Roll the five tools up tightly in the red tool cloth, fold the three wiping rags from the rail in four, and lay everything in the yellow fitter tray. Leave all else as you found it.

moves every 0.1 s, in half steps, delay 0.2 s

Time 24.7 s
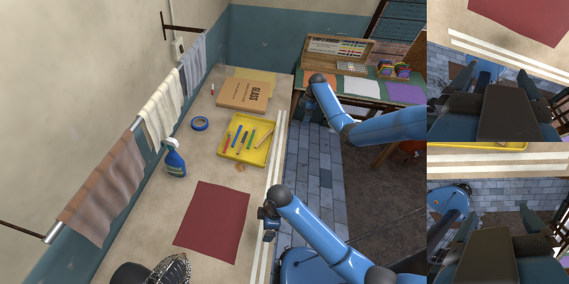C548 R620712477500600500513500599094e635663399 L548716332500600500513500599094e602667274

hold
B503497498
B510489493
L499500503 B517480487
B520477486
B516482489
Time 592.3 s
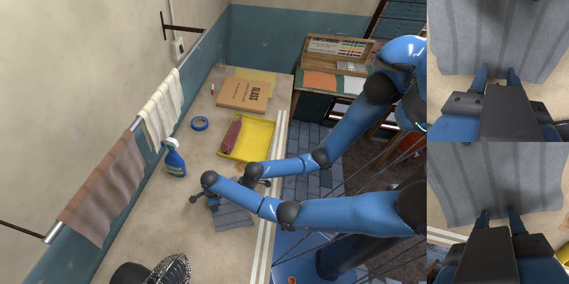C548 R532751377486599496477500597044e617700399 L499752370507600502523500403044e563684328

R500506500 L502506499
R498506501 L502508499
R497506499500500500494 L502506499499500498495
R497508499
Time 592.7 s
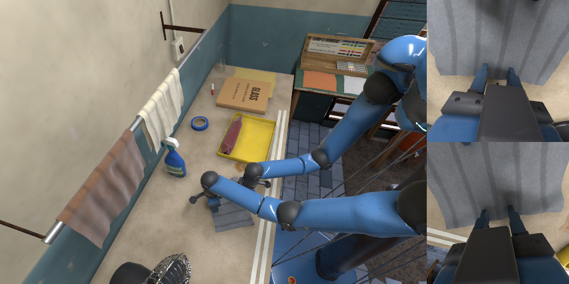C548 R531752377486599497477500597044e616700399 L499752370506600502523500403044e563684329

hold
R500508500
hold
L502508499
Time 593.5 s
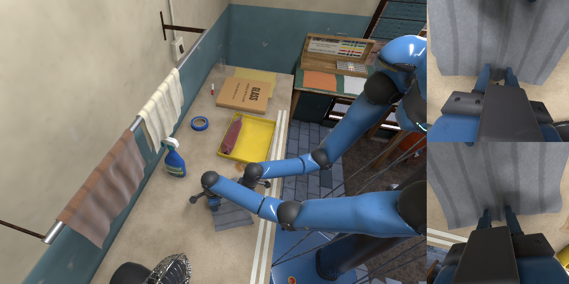C548 R531752377486599496477500597034e616700399 L499752370506600502523500403035e563684329

R501506502500500500495 L502508499499500498494
hold
R500508500 L502506499
hold
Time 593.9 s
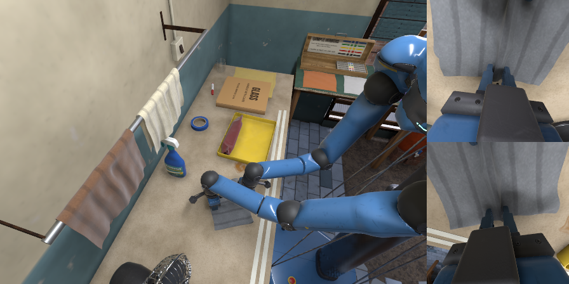C548 R531752377486599496477500597024e617700399 L499752370506600502523500403024e563684329

R501508502500500500495 L500506500499500498495
hold
R501506502502502499495 L501506497500500500495
hold
R500508500499500498495 L502506499499500498496
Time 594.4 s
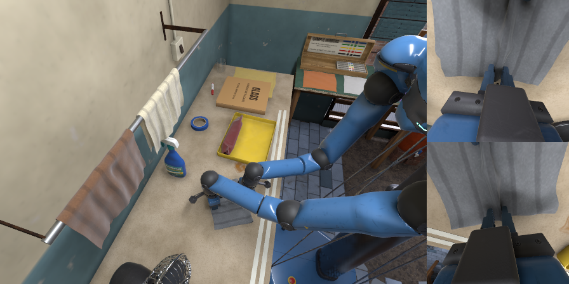C548 R531752377486599496477500597015e617700399 L499752370507600501523500403015e563684329

hold
R501508502500500500495 L500506500499500498495
hold
R501508502500500500495 L500506500500500500495
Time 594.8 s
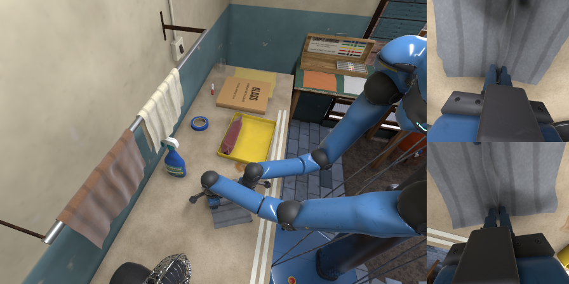C548 R531752377486599496478500597009e616700399 L499752370507600501523500403011e563684329

R501508502500500500495 L500506500500500500495
L500506500499500498495
hold
hold
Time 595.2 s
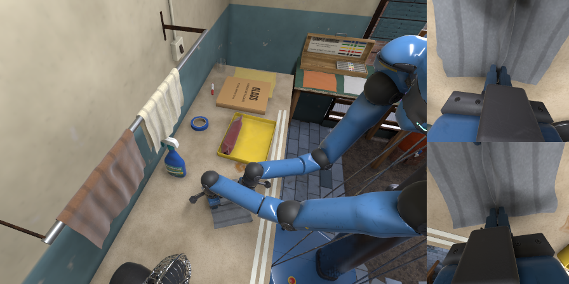C548 R531752377486599496478501597007e617700399 L499752370507600501523500403011e563684329

hold
L498502501
hold
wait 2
L498500501
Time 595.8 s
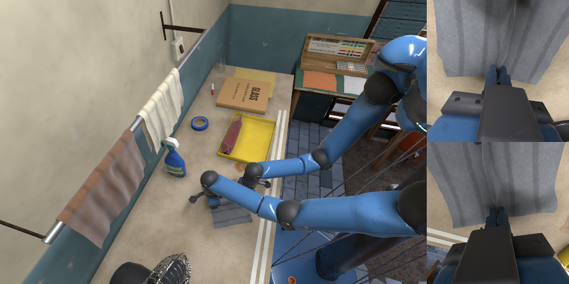C548 R531752377486599496478501597007e617700399 L499752370507600501523499403010e562684329

hold
hold
L500502500
L500502500500500500510
L500502500500500500508
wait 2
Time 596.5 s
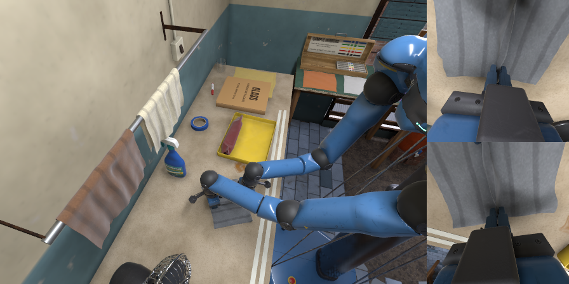C548 R531752377486599496478501597007e617700399 L499752370507600501523500403010e563684329

hold
hold
L498500501500500500508
hold
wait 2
